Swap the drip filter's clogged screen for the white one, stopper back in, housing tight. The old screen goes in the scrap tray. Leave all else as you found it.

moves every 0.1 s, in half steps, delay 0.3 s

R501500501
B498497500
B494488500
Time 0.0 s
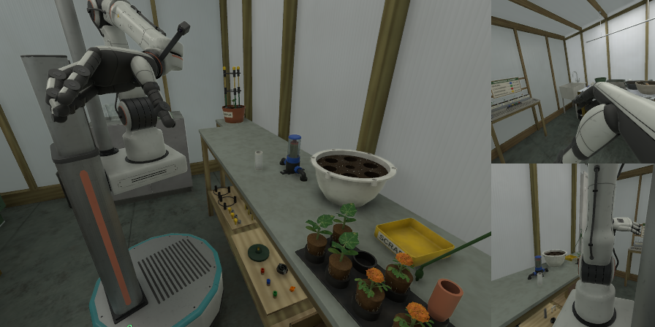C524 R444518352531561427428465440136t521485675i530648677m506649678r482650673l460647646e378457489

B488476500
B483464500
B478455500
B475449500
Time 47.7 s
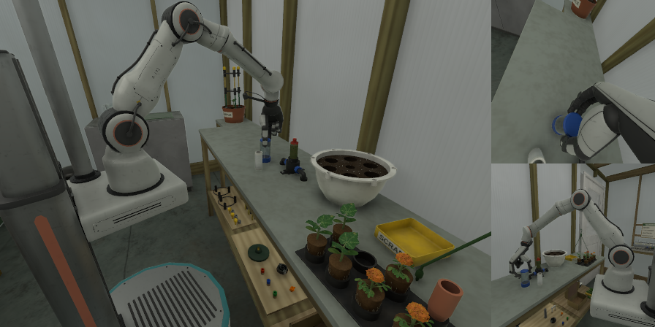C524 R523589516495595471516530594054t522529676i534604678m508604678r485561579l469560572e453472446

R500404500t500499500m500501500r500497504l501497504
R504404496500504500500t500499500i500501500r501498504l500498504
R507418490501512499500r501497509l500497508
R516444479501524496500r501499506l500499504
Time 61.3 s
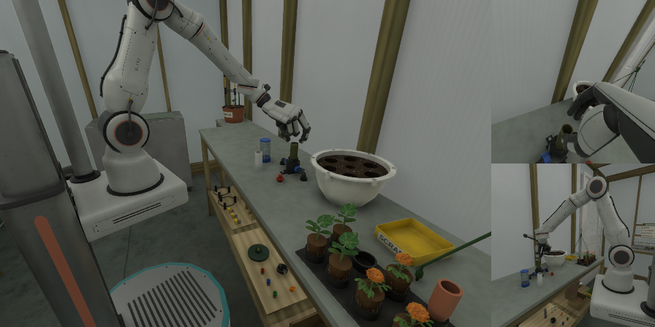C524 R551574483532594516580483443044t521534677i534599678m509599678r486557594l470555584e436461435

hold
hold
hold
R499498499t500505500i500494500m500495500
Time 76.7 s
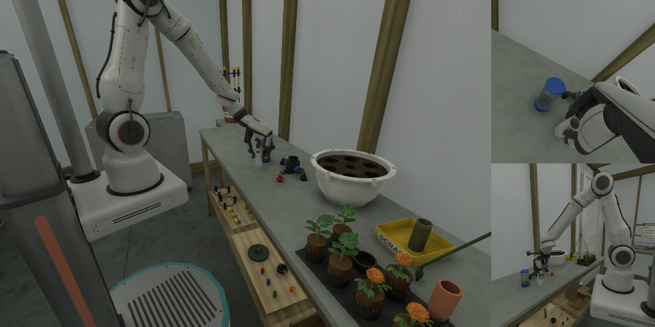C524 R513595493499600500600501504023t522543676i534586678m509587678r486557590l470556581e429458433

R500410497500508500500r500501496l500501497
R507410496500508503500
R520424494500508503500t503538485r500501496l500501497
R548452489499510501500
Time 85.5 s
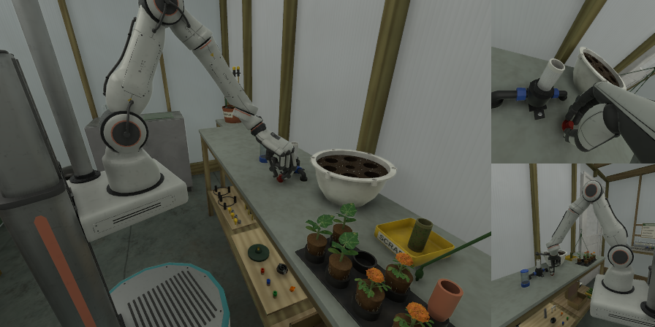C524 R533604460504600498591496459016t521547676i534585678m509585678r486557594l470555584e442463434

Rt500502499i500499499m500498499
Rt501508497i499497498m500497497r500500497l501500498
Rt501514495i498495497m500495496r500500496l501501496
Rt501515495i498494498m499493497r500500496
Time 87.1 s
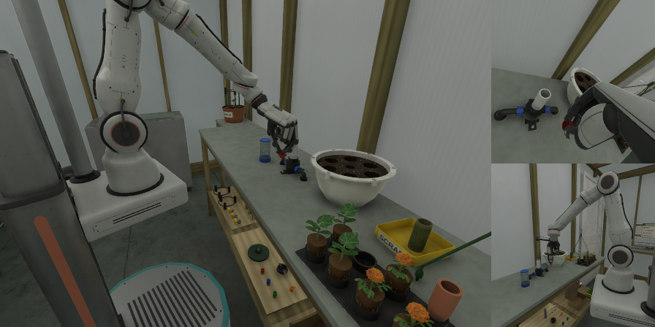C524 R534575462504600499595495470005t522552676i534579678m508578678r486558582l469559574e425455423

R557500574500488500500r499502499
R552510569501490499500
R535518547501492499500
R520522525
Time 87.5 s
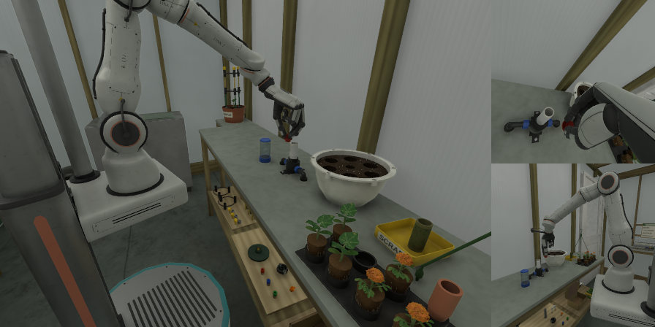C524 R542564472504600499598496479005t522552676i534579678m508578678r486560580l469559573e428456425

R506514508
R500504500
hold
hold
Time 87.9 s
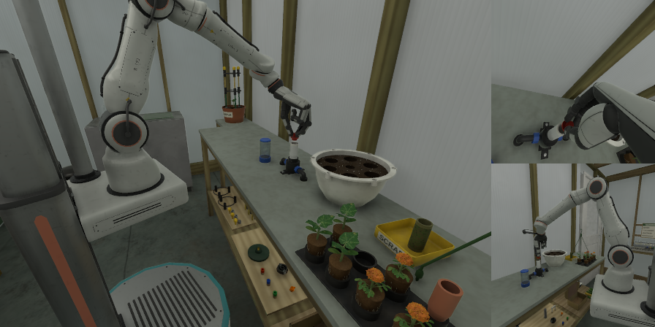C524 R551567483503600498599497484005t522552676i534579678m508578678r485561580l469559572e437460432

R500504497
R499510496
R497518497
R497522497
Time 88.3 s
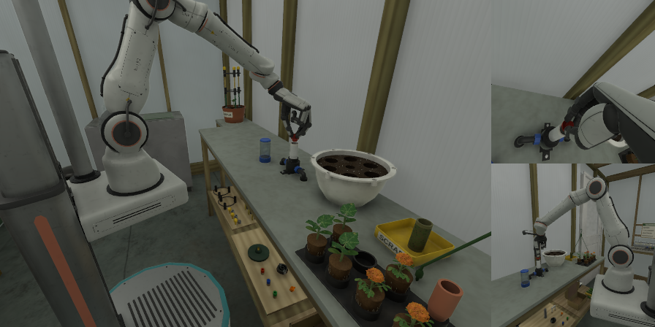C524 R551568484504600499599496484005t522552676i534579678m508578678r485561580l469559572e437460432

R497522497
R496524496
R492530494
R490534493500500500500
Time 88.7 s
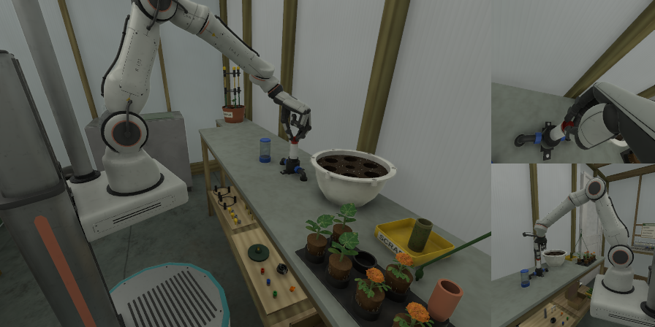C524 R551572483504600499599496484005t522552676i534579678m508578677r485561580l469559572e439461433

R489536494
R490538493
R490540493
R492536494
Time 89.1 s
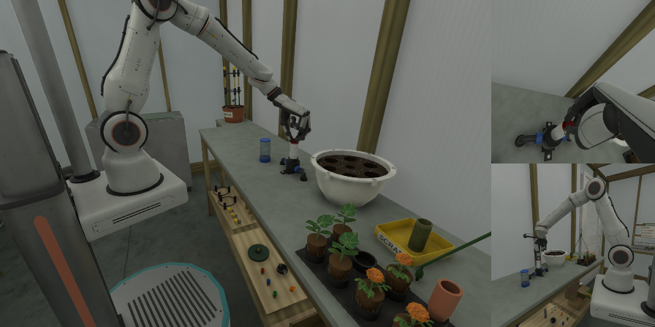C524 R551573483506600500599495485005t522552676i534579678m508578677r485561580l469559572e439461433

R496522496
R500506497
R501504499
hold
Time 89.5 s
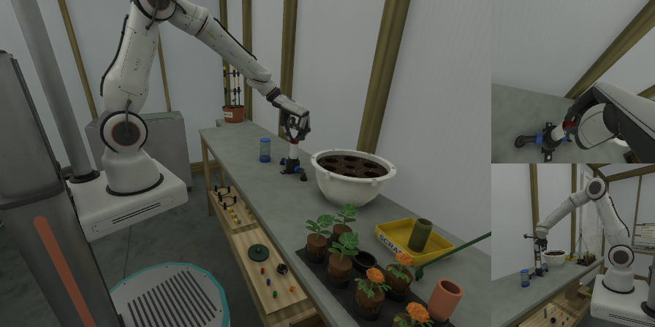C524 R550573483507600501599493485005t522552676i534579677m508578677r485561580l469559572e438461433

hold
hold
Rt499495499i500503500m501503499
Rt500496499m501503500
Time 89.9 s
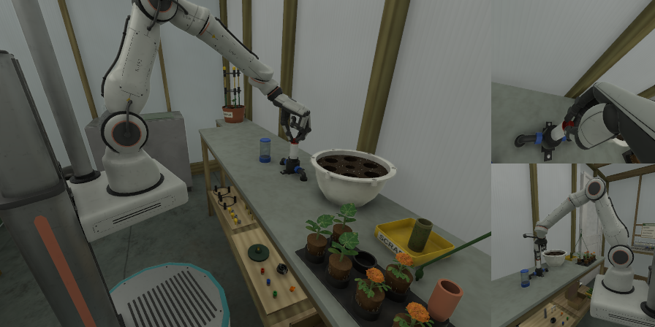C524 R551573483505600500599495485005t522552676i534579678m508578677r485561580l469559572e439461433

Rm501503500
Rt500493500i500503500m501503500
Rt499492501i500504501m501503500
Rt498494501i500504501m500503500
Ri501506502m499504500
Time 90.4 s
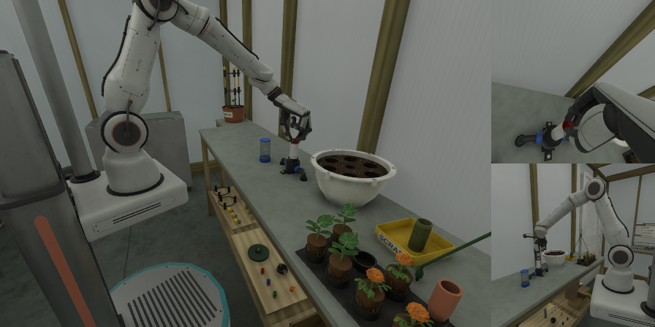C524 R551573483505600500599495485010t521549675i534580677m509581677r485561580l469559572e439461433

Rt499500500i503506502
Rm500503500
Rm500504500
Ri501503501m501504500
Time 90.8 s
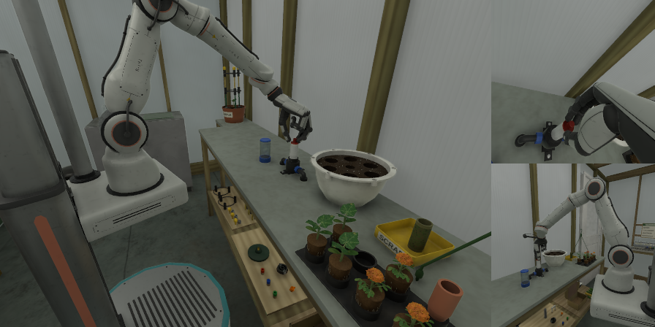C524 R551573484505600500599495485021t520541676i534582677m510585677r485561580l469559572e439461433

Rm499505501
R499496499m499504501
R499476499m499500500
R497454500t500499500m501497499
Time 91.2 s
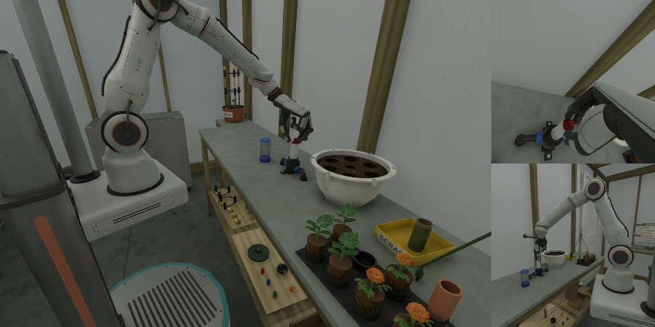C524 R551574483505600499599495485024t519542676i536586679m509588676r485561580l469559572e439461433

R493442507500492503500t501495500i499508499m501503500r501497504l500498503
R486446514497484506500t501489500i498515499m500511501r501496505l500496505
R480462525494472508500t501484501i498518500m500517502r501498509l500497508
R472480537493460510500t501483501i499517500m500517501r500499506l500499504
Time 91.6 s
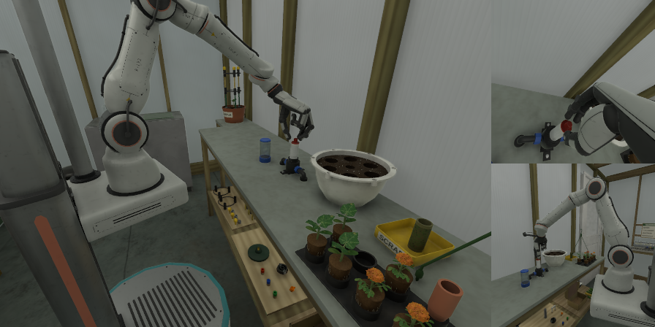C524 R551571483505600499599495484026t519542676i536587679m508590677r485561580l469559572e437460432

R467492541493454513500t501490500l501500502
R465498544493452513500t501496500r499500503l501500502
R465500544493452513500r500500503
R465498544493452513500i499500500r500500503l501500502
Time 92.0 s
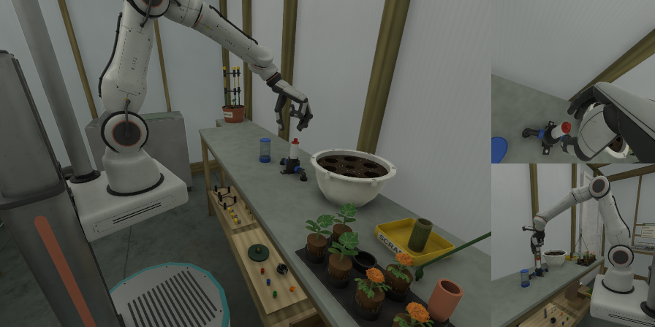C524 R546561489500600495600500505059t521526676i534606678m509606678r486558588l469556580e434459430

R463498542494454514500r500500503l501500503
R463500545494454514500
R463500545494452514500
R463500545494452514500l500500501
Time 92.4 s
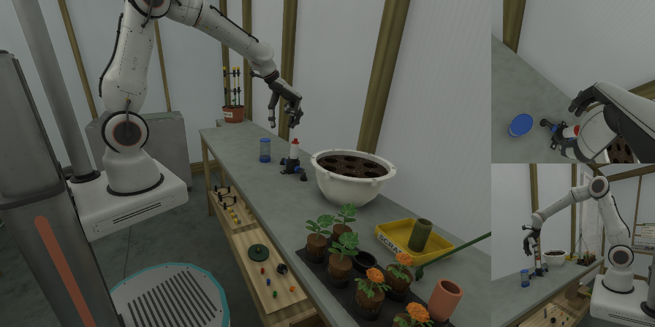C524 R539561498494599487592511539068t521522676i534611678m509611678r486557591l469556582e435459432

R463500542494454514500
R465502541493454513500
R469508537493452513500
R473518530493452516500
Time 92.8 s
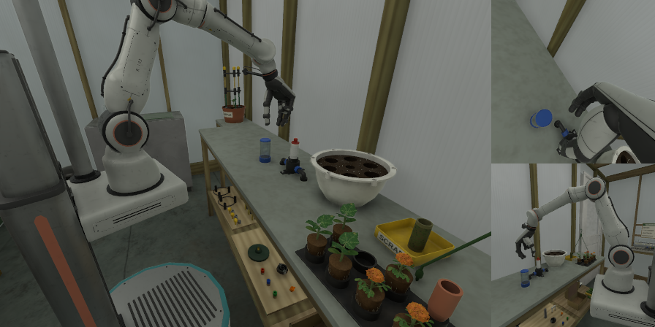C524 R531561507491597478571522567068t521522676i533611678m509611678r486557594l470555584e438461435

R483534517493454516500
R492542508493458513500
R496538501496468510500
R499526499497478508500
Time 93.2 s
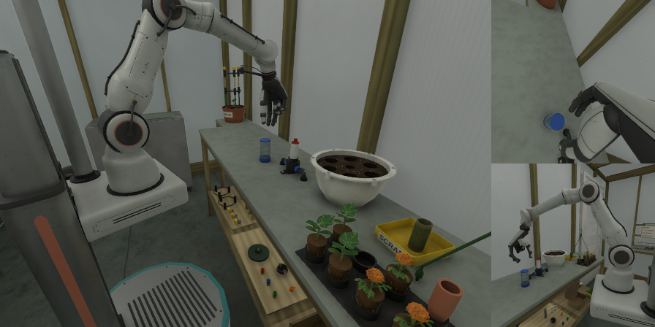C524 R524563515492594468540532586068t521522676i533611678m509611678r486557594l470555585e443466441

R499512496499488504500
R500504497
hold
hold
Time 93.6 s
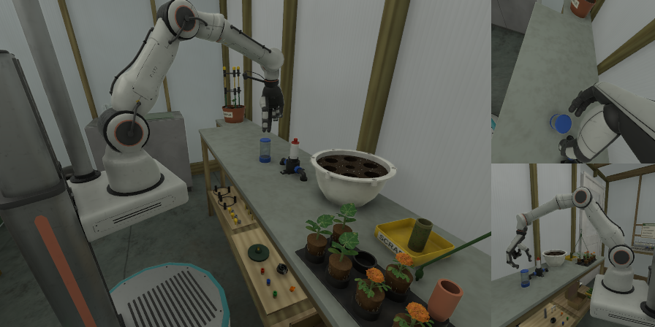C524 R523570516494592462515539591068t522522676i533611678m509611678r486557594l470555585e450471446

R496518499
R494538497
R496546499
R499542499
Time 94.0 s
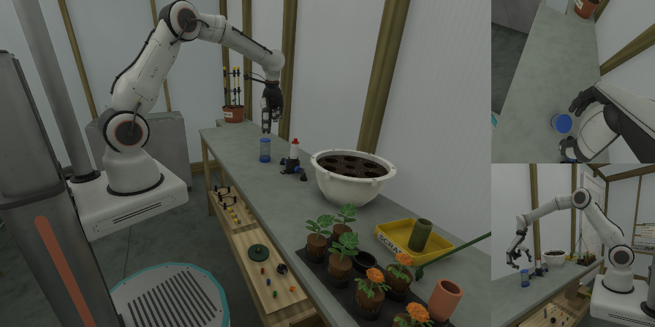C524 R523571516495592462513539591068t522522676i533611678m509611678r486557594l470555585e450471447

R499540499
R499538499
R497536497
R499530499
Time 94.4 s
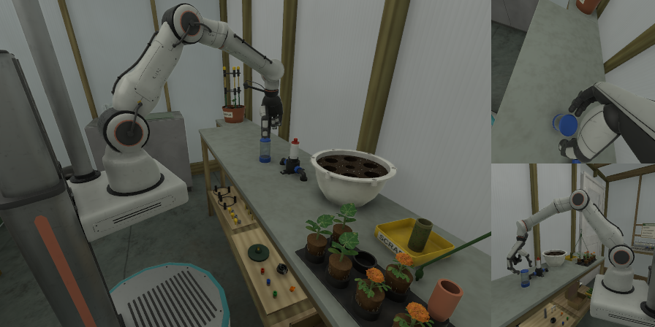C524 R523581516494592461513539591068t522522676i533611678m509611678r486557594l470555585e452473448

R500518497
hold
R499498499
hold
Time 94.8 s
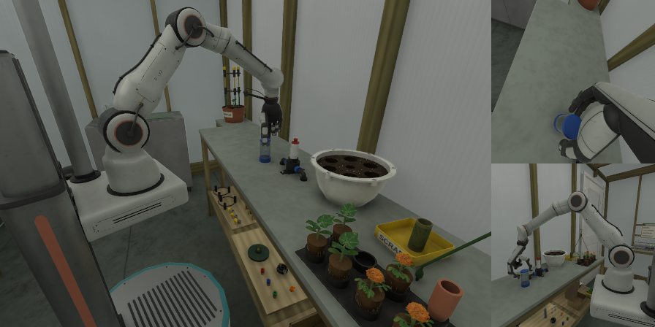C524 R523589516494592461513539591068t522522676i533611678m509611678r486557594l470555585e454475450

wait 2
Rt500505500i500496500m500495500
hold
Rt500505500i500496500m500495500
Rt500504500i500496500m500495500
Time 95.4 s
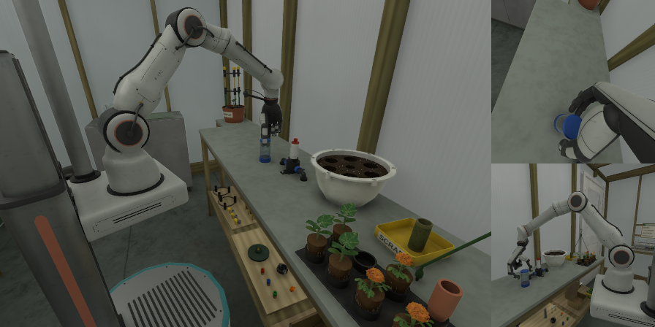C524 R523589516494592462513539591068t522522676i533611678m509611678r486557594l470555585e454475450

Rt500504500i500496500m500495500
Rt500499500i500496500m499500500
Ri500496500m500501500
Ri500496500
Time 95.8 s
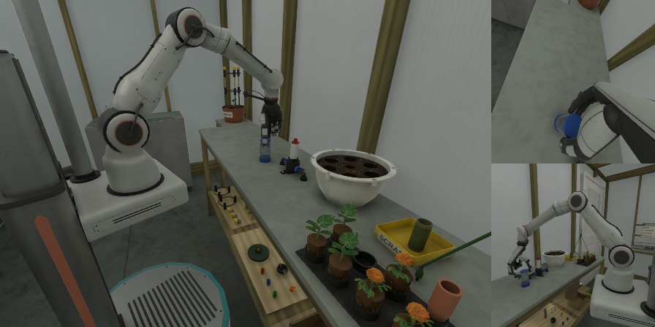C524 R523589516494592462513539591058t522526677i533606678m509605678r486557594l470555585e454475450

Rt500505500i500499500m500497500
Rt501515498i500496499m500493498r500500497l501501497
Rt501523496i499492498m500490497r500500496l501501496
Rt501523496i499490498m500490497r500500496
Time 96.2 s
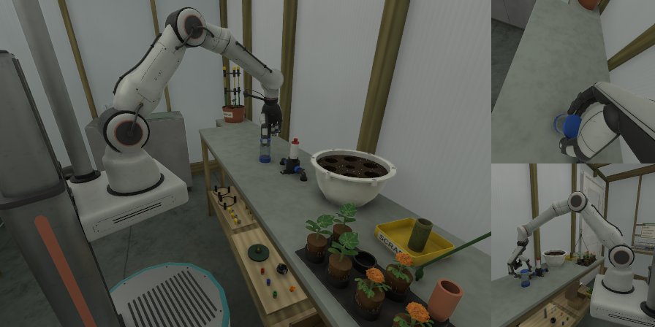C524 R523589516494592462513539591057t521525677i533602678m509605678r486557594l470555585e454475450

R500490497i499488498m499488497r500500496l501501496
R500476497500496500500r500500496
R499452499500488500500m499487496r500501496l500501497
R496426499501478501500r500501496l500500497
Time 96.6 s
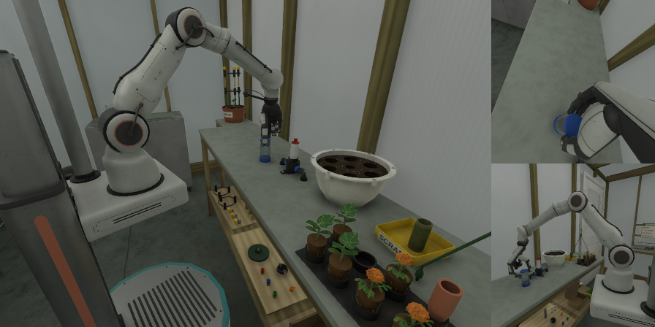C524 R523589516495592462513539591050t522531676i534601678m509603678r486557590l470556581e454475450

R496406499503470500500
R497400497501466501500t502520496r500501496l500501497
R499394499501464501500
R499394499500464503500r499501497l500501497
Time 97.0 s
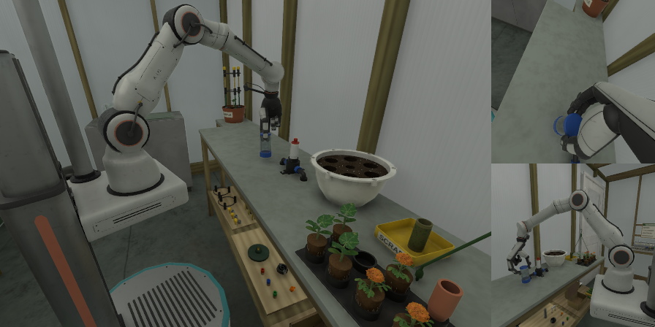C524 R523579516498592462505538592049t522531676i534600678m508602678r486558585l470558577e452473448

R499396496500464503500
R503404489500464503500t501520496r499502498l500501498
R516420476500464503500
R533446456500464503500
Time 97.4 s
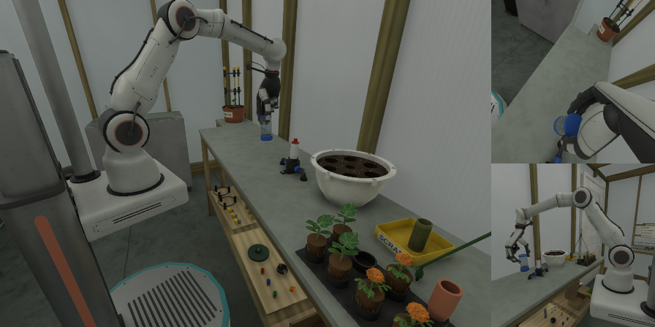C524 R523558516508593464480537591049t522531676i534600678m508602678r486559581l469559574e450471446

R548472438500464503500
R559490424500464503500
R564500419500464503500
R565504418500466503500
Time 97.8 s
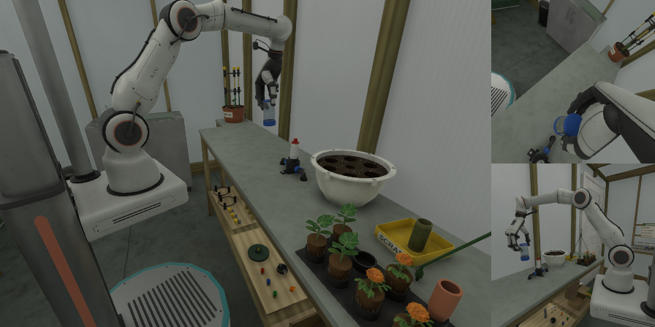C524 R526541512517593469456536582049t522531676i534600678m508602678r485561580l469560572e452472445

R564504419499466501500
R561506425500468500500
R547512442500476500500
R527522465497486500500
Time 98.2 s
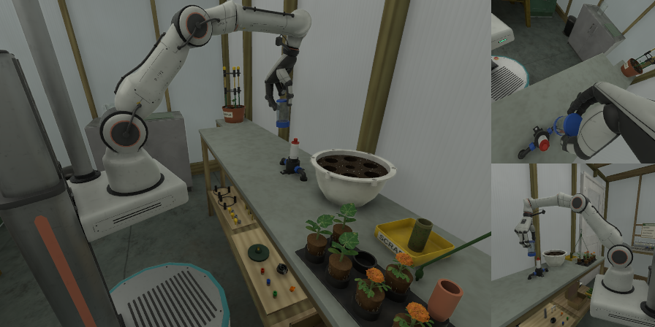C524 R540540496524594476435534568049t522531676i534600678m508602678r485561580l469560572e461476442

R510522484
R501512493497498500500
hold
hold
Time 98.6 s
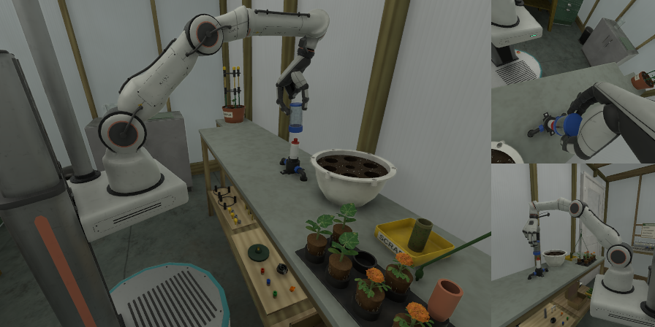C524 R550542485528594481424533556049t522531676i534600678m508602678r485561580l469560572e468482440

hold
R497498500
hold
R496498499
R496498499
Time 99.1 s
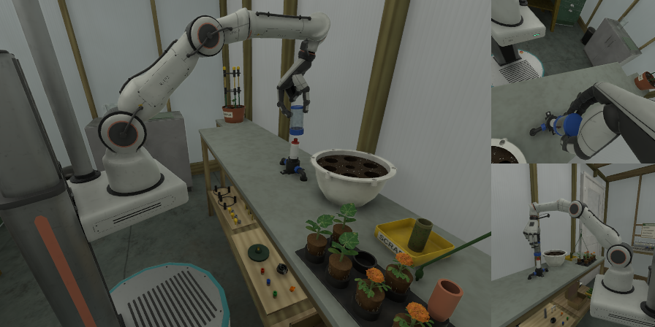C524 R551545483528594480423534554049t522531676i534600678m508602678r485561580l469560572e468482440

hold
hold
Ri498488497m501488496
R499500499
